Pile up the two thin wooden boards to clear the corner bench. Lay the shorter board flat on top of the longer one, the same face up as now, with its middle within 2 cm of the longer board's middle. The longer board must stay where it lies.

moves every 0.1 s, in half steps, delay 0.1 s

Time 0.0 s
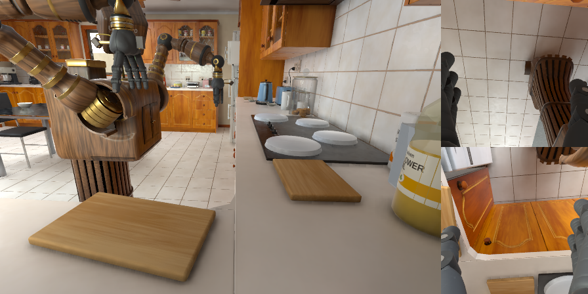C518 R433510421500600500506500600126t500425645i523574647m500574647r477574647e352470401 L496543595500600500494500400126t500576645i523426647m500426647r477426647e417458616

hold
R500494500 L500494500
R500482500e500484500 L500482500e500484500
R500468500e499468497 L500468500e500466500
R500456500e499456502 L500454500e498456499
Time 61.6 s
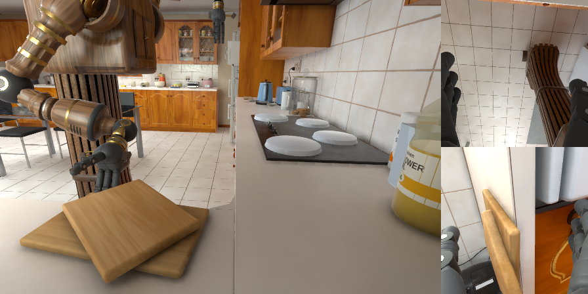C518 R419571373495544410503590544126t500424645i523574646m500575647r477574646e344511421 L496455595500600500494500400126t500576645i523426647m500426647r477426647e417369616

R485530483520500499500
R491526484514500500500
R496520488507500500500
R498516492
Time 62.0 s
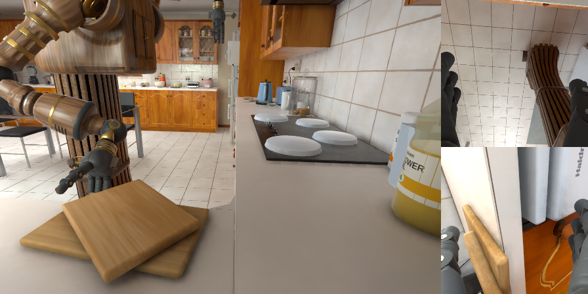C518 R415578370495556418504583556126t500424645i523574646m500575647r477574646e343505410 L496455595500600500494500400126t500576645i523426647m500426647r477426647e417369616

hold
R498502499
hold
hold
R501506498
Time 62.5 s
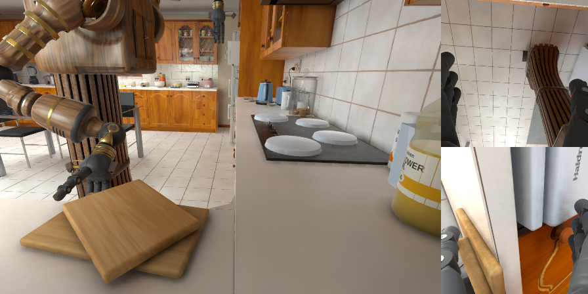C518 R415580369495557418504582557126t500424645i523574646m500575647r477574646e344505409 L496455595500600500494500400126t500576645i523426647m500426647r477426647e417369616

R501514496
R501522496
R502528494
R506522495
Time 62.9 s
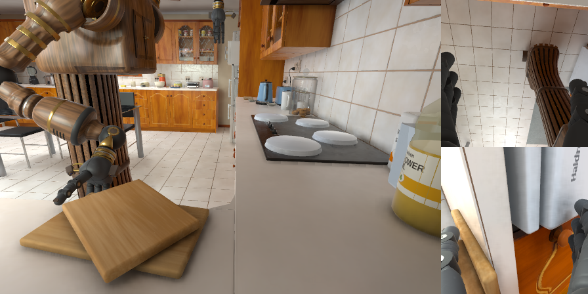C518 R415583368495557418504582557126t500424645i523574646m500575647r477574646e344506410 L496455595500600500494500400126t500576645i523426647m500426647r477426647e417369616

R509512497
R513506499
R513502502
R512500504
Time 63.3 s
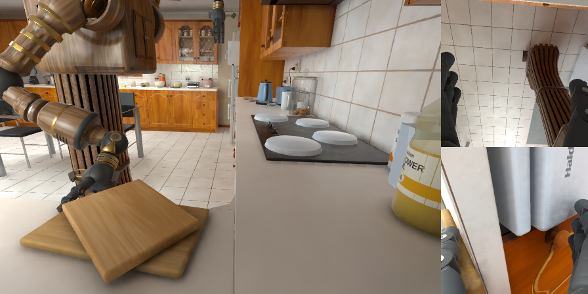C518 R417587367495557418504582557126t500424645i523574646m500575647r477574646e347509412 L496455595500600500494500400126t500576645i523426647m500426647r477426647e417369616

R512498504
R513498502
R513498502t500501500
R512500504
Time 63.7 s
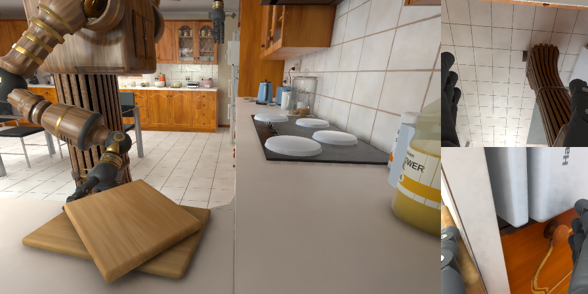C518 R420587368495557418504582557126t500424645i523574646m500575647r477574646e348511413 L496455595500600500494500400126t500576645i523426647m500426647r477426647e417369616

R512500504
hold
hold
hold
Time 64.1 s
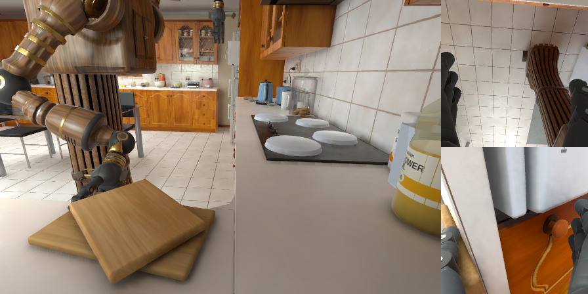C518 R422587368495557418505582557126t500425645i523574646m500575647r477574646e350512414 L496455595500600500494500400126t500576645i523426647m500426647r477426647e417369616

R493496500t500491495i500508496m500507495r500508496
R484490501t500481487i500516490m500514490r500516490
R484476506t500474480i500524485m500524484r500524485
R488460514t500479483i500522486m500523485r500521486
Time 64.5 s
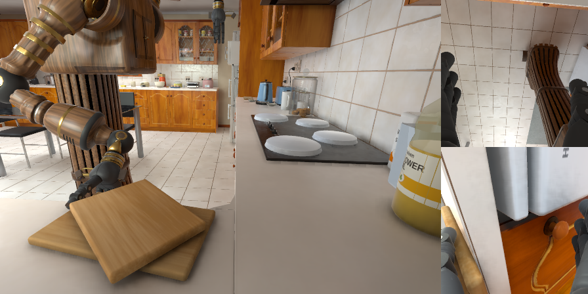C518 R420586368495557418504582557126t500418641i523581643m500580643r477581643e348511414 L496455595500600500494500400126t500576645i523426647m500426647r477426647e417369616

R497448529t500487489i500514490m500515490
R502442547r500506495
R506450565500500500500
R505462577
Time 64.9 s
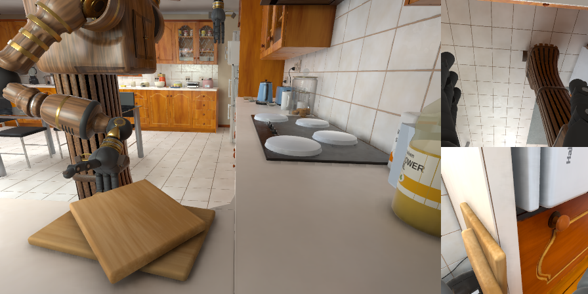C518 R419575375495558418504582557126t500398625i523602629m500602629r477601629e344508414 L496455595500600500494500400126t500576645i523426647m500426647r477426647e417369616

R505470574
R505476564
R504484544
R502490526
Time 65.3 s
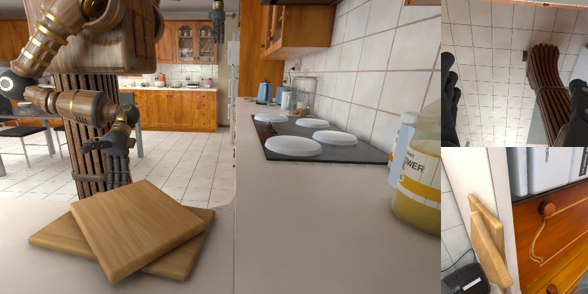C518 R421568390495558418504582558126t500398625i523601629m500602629r477601629e340513435 L496455595500600500494500400126t500576645i523426647m500426647r477426647e417369616

R502496511
R501500503
hold
hold
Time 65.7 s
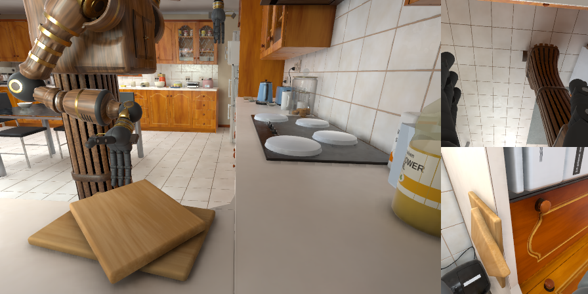C518 R421567394495558418504582557126t500398625i523601629m500602629r477601629e340514441 L496455595500600500494500400126t500576645i523426647m500426647r477426647e417369616

hold
hold
hold
R500502500
hold
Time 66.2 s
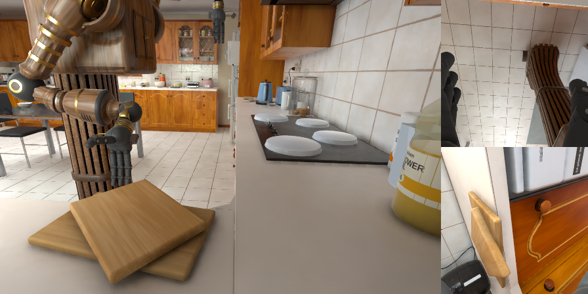C518 R421567394495557418504582557126t500398625i523601629m500602629r477601629e340514441 L496455595500600500494500400126t500576645i523426647m500426647r477426647e417369616

hold
hold
hold
hold
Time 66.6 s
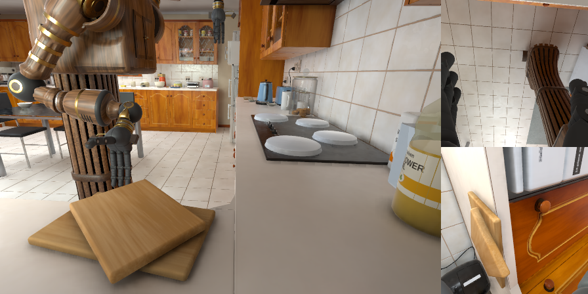C518 R421567394495557418504582557126t500398625i523601629m500602629r477601629e340514441 L496455595500600500494500400126t500576645i523426647m500426647r477426647e417369616

hold
hold
hold
hold
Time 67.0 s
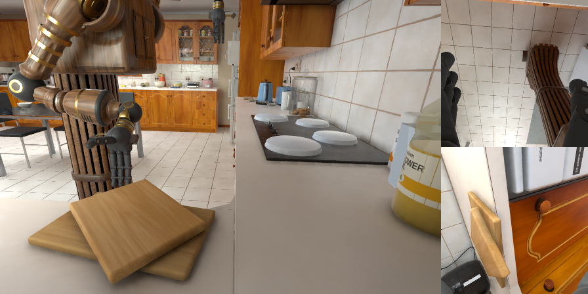C518 R421567394495557418504582557126t500398625i523601629m500602629r477601629e340514441 L496455595500600500494500400126t500576645i523426647m500426647r477426647e417369616

done
